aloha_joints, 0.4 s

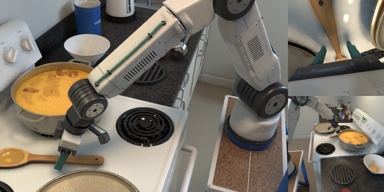R joints -41 27 102 -16 31 35, 763 388 24, 36 12 -92, -32 95 0, 66. Camera 374 954 735, 21 -78 -59, -95 -30 5
[-0.718, 0.475, 1.775, -0.283, 0.546, 0.606, 0.60]

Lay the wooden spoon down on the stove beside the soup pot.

[-0.732, 0.362, 1.780, -0.249, 0.653, 0.575, 0.60]
